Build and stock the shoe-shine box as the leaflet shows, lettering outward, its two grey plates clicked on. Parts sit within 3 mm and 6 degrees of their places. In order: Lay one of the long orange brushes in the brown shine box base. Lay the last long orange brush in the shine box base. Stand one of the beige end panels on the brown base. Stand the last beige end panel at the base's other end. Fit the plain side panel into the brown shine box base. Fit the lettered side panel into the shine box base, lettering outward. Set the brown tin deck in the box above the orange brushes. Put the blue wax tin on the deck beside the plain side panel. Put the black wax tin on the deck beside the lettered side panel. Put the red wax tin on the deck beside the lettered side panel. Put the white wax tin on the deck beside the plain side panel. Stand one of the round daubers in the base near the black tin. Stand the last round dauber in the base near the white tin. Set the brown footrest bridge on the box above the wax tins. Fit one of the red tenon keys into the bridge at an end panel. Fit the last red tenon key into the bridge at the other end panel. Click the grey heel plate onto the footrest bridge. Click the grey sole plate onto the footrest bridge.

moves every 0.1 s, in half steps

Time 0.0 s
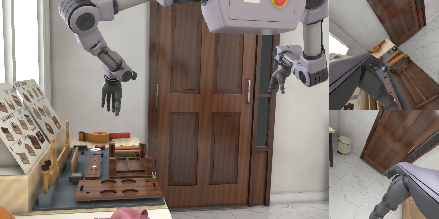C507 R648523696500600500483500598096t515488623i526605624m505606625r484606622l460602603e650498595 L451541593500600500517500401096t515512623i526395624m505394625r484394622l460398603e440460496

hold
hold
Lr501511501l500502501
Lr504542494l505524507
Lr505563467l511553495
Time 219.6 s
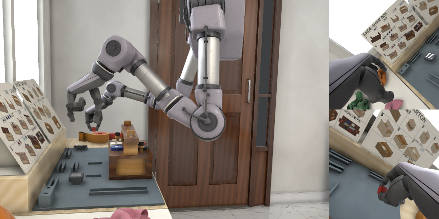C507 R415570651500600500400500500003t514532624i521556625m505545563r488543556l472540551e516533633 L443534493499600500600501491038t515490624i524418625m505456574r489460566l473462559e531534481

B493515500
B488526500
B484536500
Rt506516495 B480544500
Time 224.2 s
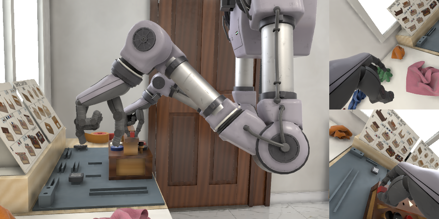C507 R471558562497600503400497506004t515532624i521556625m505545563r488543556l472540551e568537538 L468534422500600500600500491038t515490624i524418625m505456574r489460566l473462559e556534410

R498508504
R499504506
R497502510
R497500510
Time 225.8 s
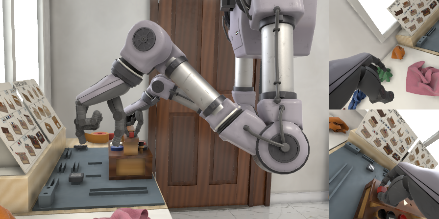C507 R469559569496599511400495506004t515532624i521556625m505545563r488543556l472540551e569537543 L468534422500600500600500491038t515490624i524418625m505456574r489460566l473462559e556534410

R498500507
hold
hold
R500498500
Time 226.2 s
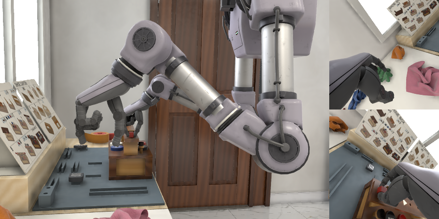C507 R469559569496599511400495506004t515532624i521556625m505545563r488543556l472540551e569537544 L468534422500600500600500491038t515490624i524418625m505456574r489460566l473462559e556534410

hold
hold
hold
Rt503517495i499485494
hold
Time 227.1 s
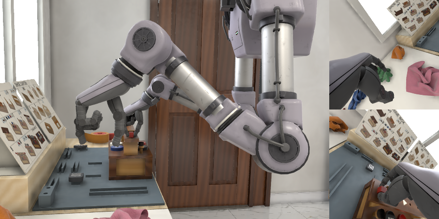C507 R469559569496599511400495506006t515531624i521558626m505545563r488543556l472540551e569537544 L468534422500600500600500491038t515490624i524418625m505456574r489460566l473462559e556534410

Rt500499500i500500499
Ri500501500
Rt500499500i500501500
Rt501495500i501505500m500500501
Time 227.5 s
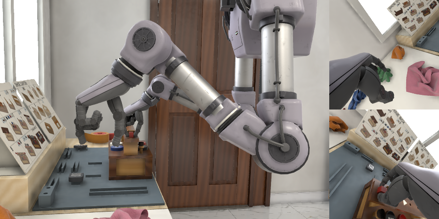C507 R469559569496599511400495506008t515530624i522559625m505545563r488543556l472540551e569537544 L468534422500600500600500491038t515490624i524418625m505456574r489460566l473462559e556534410

Rt501493500i501507500m500499505r500498505l500499504
Rt501493500m500500506r500499505l501498505
R500492500t500494500m500500506r500499505l501498506
R500482500m500500506r500499505l500499504
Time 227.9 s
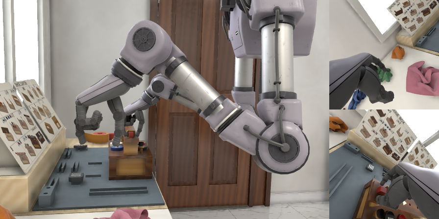C507 R469558569496599511400495506018t516522624i522566626m505544570r488541561l473537557e569537544 L468534422500600500600500491038t515490624i524418625m505456574r489460566l473462559e556534410

R492470499499498498500t499501500m500499505r500499505l500500503
R482466497t500504500r500499504l500500502
R460478491499496498500t500505500
R436502484496492498500
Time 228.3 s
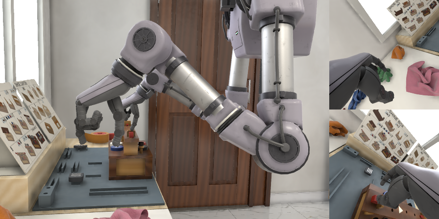C507 R463553568496599509400496503014t515525624i522566626m505543574r489540566l473537559e561537544 L468534422500600500600500491038t515490624i524418625m505456574r489460566l473462559e556534410

R418520481496490498500
R413532480496488498500
R411544479496488498500
R414550479496490498500
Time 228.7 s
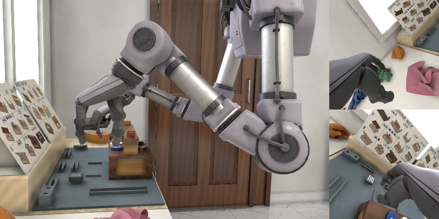C507 R444561563498600506400499494013t515526624i522566626m505543574r489540566l473537559e545535543 L468534422499600500600501491038t515490624i524418625m505456574r489460566l473462559e556534410

R417556479496490498500
R421560481497490500500
R425566483497490500500
R432570485497492500500
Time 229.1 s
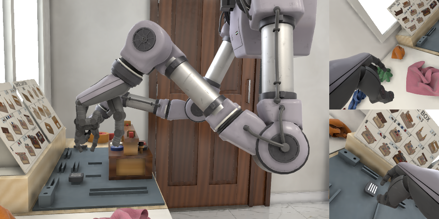C507 R429572560500600503401500488013t515526624i522566626m505543574r489540566l473537559e530530543 L468534422499600500600501491038t515490624i524418625m505456574r489460566l473462559e556534410

R446570490497494500500
R463568491498494501500
R479554496
R492536499
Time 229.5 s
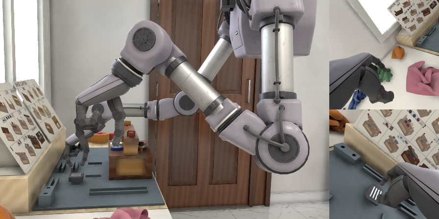C507 R419587558500600502401500484013t515526624i522566626m505543574r489540566l473537559e521525544 L468534422499600500600501491038t515490624i524418625m505456574r489460566l473462559e556534410

R497520500
hold
hold
hold
Rt500498501i500504501m500500502
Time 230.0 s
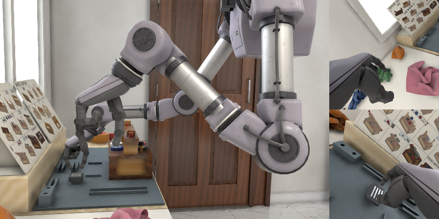C507 R419588558499600502401500484013t515526624i522566626m505543574r489540566l473537559e520525544 L468534422500600500600500491038t515490624i524418625m505456574r489460566l473462559e556534410

Rt499488502i501515502m500502516
Rt499475501i503528501m500518538
Rt500468498i503531498m500549546
Rt501473497i502523497m500558532
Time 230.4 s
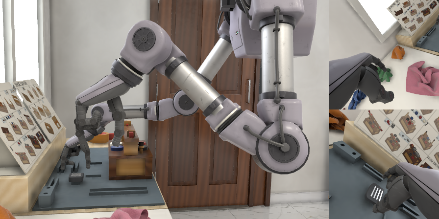C507 R419588558499600502401500484073t515498625i525598626m505575621r489540566l473537559e520525544 L468534422500600500600500491038t515490624i524418625m505456574r489460566l473462559e556534410

Ri501512497m500540511
Rt500494499m500520501
hold
Rm500504500
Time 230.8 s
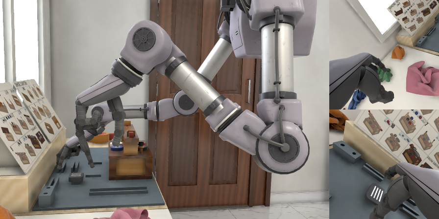C507 R419588558499600502401500484096t515488623i526606624m505606625r489540566l473537559e520525544 L468534422500600500600500491038t515490624i524418625m505456574r489460566l473462559e556534410

hold
hold
R500504500t500506501i499494501m500498500
R500508500t500509501i499491501m500494500
R501510502t500508501i499492501m500491500
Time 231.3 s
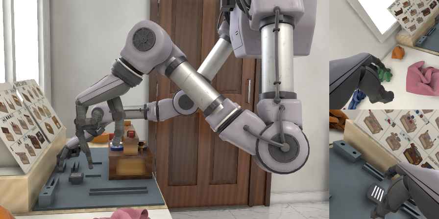C507 R419590558499600502401500484090t515495624i525598625m505602625r489540566l473537559e520525544 L468534422500600500600500491038t515490624i524418625m505456574r489460566l473462559e556534410

R501508502t500506500i499494500m500490500
R500506500t500505500i500495500m500495500
Rm500495500
Rt500506501i500497501
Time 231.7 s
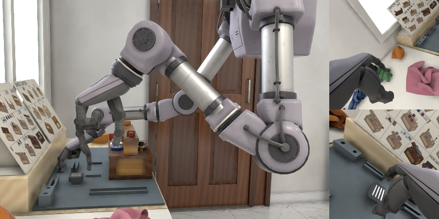C507 R419591558499600502401500484077t515501624i525592625m505594625r489540566l473537559e520525545 L468534422500600500600500491038t515490624i524418625m505456574r489460566l473462559e556534410

Rt500501500i500499500
hold
Ri500501500
Ri500501500
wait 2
R500506500499500498500t500504500i500497500m500497500
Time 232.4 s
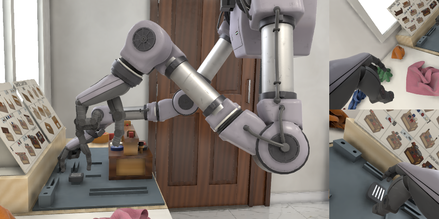C507 R419591558499600502401500484076t515502624i525592625m505592625r489540566l473537559e520525545 L468534422500600500600500491038t515490624i524418625m505456574r489460566l473462559e556534410

R497512500498500497500t500506500i500495500m500495500
R497520500m500495500
R497526500499498498500t500505500i500495500m500495500
R500526500t500505500i500495500m500495500
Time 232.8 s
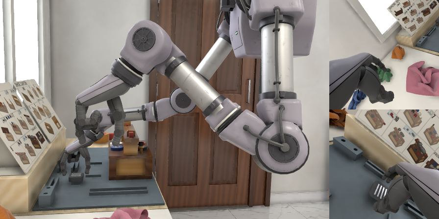C507 R419595558501600500401501483064t515508624i524587625m505587625r489540566l473537559e517523545 L468534422499600500600501491038t515490624i524418625m505456574r489460566l473462559e556534410

R500518500t500505500i500495500m500495500
R500512500t500505500i500495500m500495500
R500508500t500504500i500495500m500495500
R500504500t500504500i500495500m500495500
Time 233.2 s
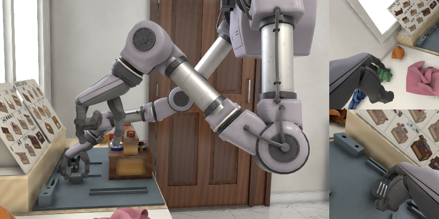C507 R419598558501600500401501483052t515513624i524580625m505580625r489540566l473537559e515522546 L468534422500600500600500491038t515490624i524418625m505456574r489460566l473462559e556534410

Rt500499500i500495500m500495500
Ri500499500m500499500
Rt501524496i499490498m500490497r500500499l500500499
Rt504548484i498479495m500479493r500500497l500500497
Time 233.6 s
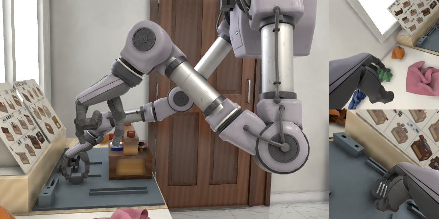C507 R419598558501600500401501483048t515514624i523577625m505577625r489540566l473537559e515522546 L468534422500600500600500491038t515490624i524418625m505456574r489460566l473462559e556534410

Rt507561469i497469490m500470487
Rt508559470r500500497l500500497
Rt509560468i497466489m500467486r500500497l500500498
R500498500t510559468l500500498
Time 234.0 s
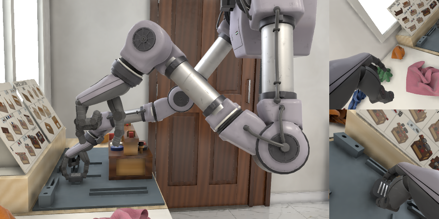C507 R419598558501600500401501483045t513517624i523576625m505577625r489540562l473537555e516522546 L468534422500600500600500491038t515490624i524418625m505456574r489460566l473462559e556534410

R500490500r500500497l500500498
R500476503
R503456513t511561467r500501497l500501498
R507438525
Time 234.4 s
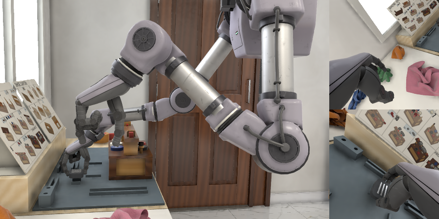C507 R419593559501600500401501483045t513516624i523575625m505576625r488541559l473538553e518524546 L468534421500600500600500491038t515490624i524418625m505456574r489460566l473462559e556534410

R514426543
R520424558i497468489r500501498l500501499
R528424564
R534426565
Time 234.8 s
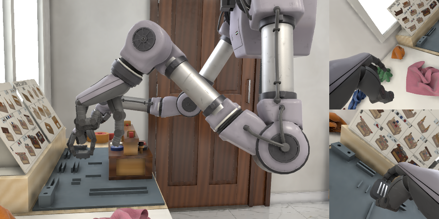C507 R424576570501600501401501483045t514516625i523576625m505576625r488542556l473539552e524527554 L468534422500600500600500491038t515490624i524418625m505456574r489460566l473462559e556534410

R543430560r500501500l500501499
R550430560497500500500
R559434555
R567436549
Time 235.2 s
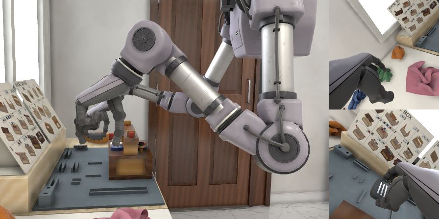C507 R435561582500600500401500483045t514516625i523576625m505576625r488543556l472540551e534529567 L468534422500600500600500491038t515490624i524418625m505456574r489460566l473462559e556534410

R577442539
R583448531
R589458519
R593470511
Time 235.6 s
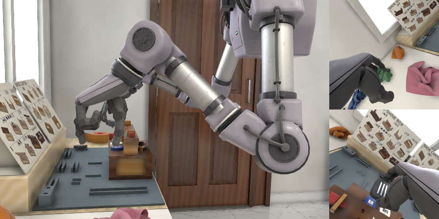C507 R450551588500600500401500483045t514516625i523576625m505576625r488543556l472540551e553527584 L468534422500600500600500491038t515490624i524418625m505456574r489460566l473462559e556534410

R580496501
R560516495
R533524497t511561466m500469487
R510522500
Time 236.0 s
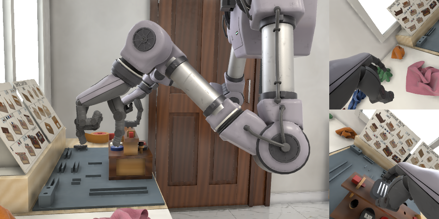C507 R466552588501600500401501483045t514516625i523576625m505576625r488543556l472540551e568522593 L468534422500600500600500491038t515490624i524418625m505456574r489460566l473462559e556534410

R501514502
hold
R500500500
hold
hold
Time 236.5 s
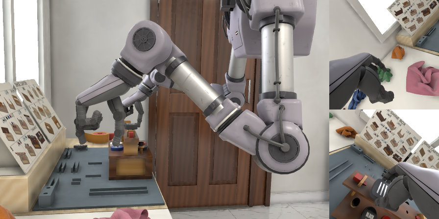C507 R466553588501600499401501483045t515516625i523576625m505576625r488543556l472540551e569523592 L468534422500600500600500491038t515490624i524418625m505456574r489460566l473462559e556534410

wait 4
R498498501
hold
hold
hold
R498504501
R496508501500498500500
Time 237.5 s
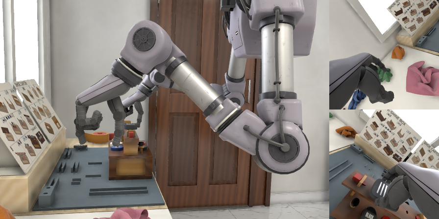C507 R466554589501600499401501483045t515516625i523576625m505576625r488543556l472540551e569523592 L468534422500600500600500491038t515490624i524418625m505456574r489460566l473462559e556534410

R496508501
R498508501
R500508500
R500506500
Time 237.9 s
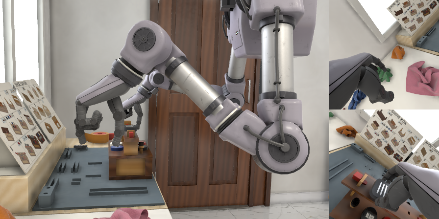C507 R466556589501600499402501482045t515516625i523576625m505576625r488543556l472540551e568524591 L468534422500600500600500491038t515490624i524418625m505456574r489460566l473462559e556534410

R500506500
R500506500
R500506500
R500506500
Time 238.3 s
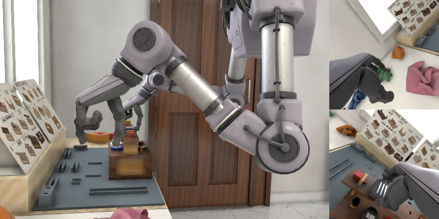C507 R466557589501600499402501482045t516516625i523576625m505576625r488543556l472540551e568524590 L468534422500600500600500491038t515490624i524418625m505456574r489460566l473462559e556534410

hold
R500500500499500498500
hold
hold
hold
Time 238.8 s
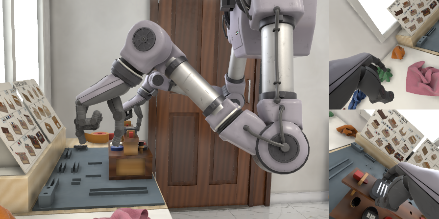C507 R466558589502600499402501482045t516516625i523576625m505576625r488543556l472540551e568524590 L468534422500600500600500491038t515490624i524418625m505456574r489460566l473462559e556534410

R500504500
R500508500
R500510500
R500514500
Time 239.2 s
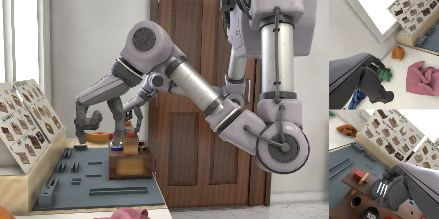C507 R466559589501600499402501482045t516516625i523576625m505576625r488543556l472540551e568525589 L468534422500600500600500491038t515490624i524418625m505456574r489460566l473462559e556534410

R500518500
R502522499
R502524499t507561467
R503526500
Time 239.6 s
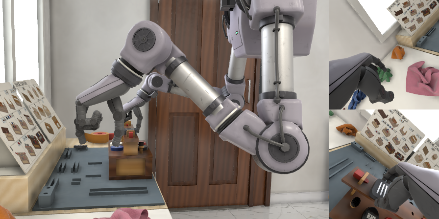C507 R465559589501600499402501482045t516514624i523574625m505574624r488543556l472540551e568525588 L468534422499600500600501491038t515490624i524418625m505456574r489460566l473462559e557534410

R504526499
hold
hold
R506516501
R506508501
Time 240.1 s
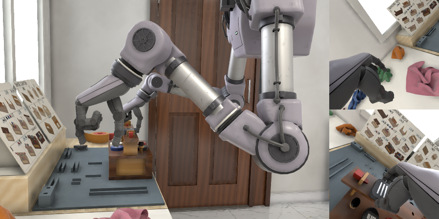C507 R465559589501600499402501482045t515514624i523574624m505574624r488543556l472540551e568525588 L468534422500600500600500491038t515490624i524418625m505456574r489460566l473462559e557534410

R506502501
R506498501
R503496500
R500494500
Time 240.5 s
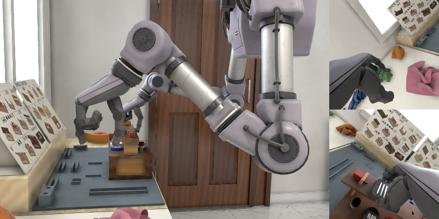C507 R465559589501600499402501483045t515514624i523574625m505574624r488543556l472540551e568525589 L468534422499600500600501491038t515490624i524418625m505456574r489460566l473462559e556534410

R500494500
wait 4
R501496502
hold
hold
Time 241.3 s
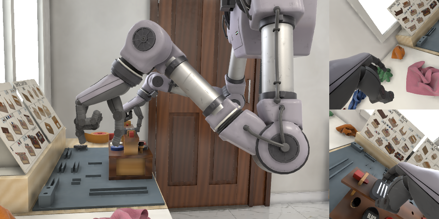C507 R466559589501600499402501483045t515514624i523574625m505574625r488543556l472540551e568525589 L468534421500600500600500491038t515490624i524418625m505456574r489460566l473462559e556534410

R500500500t506551481i498476493m500477491
R500502500t502519497i499492499m500492498
R501502502t500499500i500499500m500499500
Ri500501500m500501500
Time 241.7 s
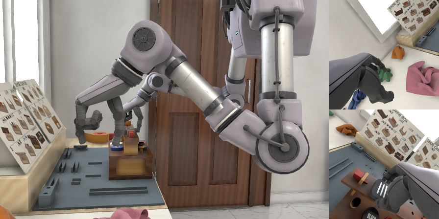C507 R465559588501600499402501482047t515513624i523575625m505575625r488543556l472540551e568525589 L468534422499600500600501491038t515490624i524418625m505456574r489460566l473462559e556534410

Rt499500500
Rt500500499i500501500
Rt500498499i500502500m500502500
Rt500495500i501506500m500506500r500499503l500499502
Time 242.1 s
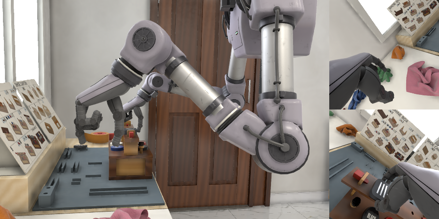C507 R466559589501600499402501482051t515511623i523577625m505577625r488543556l472540551e568525589 L468534422500600500600500491038t515490624i524418625m505456574r489460566l473462559e556534410

Rt500494501i501510500m500511500r500498506l501498505
Rt500498501i501508500m500508500r500497507l501498506
R499496498i500503500m500503500r500499505l500499505 L500504500500498500500
R500482500t500503500i500499500m500498500r500500504l500500504 L500514500500494500500
